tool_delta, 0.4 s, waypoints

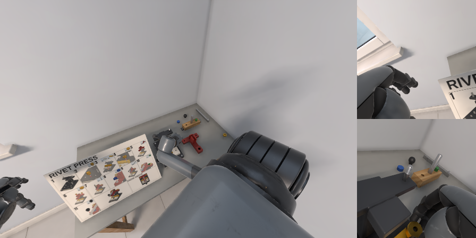R -37 703 436, -16 98 12, 60 0 80, 19, tips 15 30 123, 25 67 124, 6 65 123, -13 40 63. L -544 490 96, 1 100 1, 82 0 -58, 96, tips 17 13 122, 29 -106 123, 6 -107 125, -18 -107 121. Base. Head -44 47. Camera 1546, 0 73 69, 100 0 0

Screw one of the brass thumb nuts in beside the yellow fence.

R500503500512499438506t501497500i500502500m500502500r500500502 L501501500500500500500t500500500m500500500r500500500 B500500500
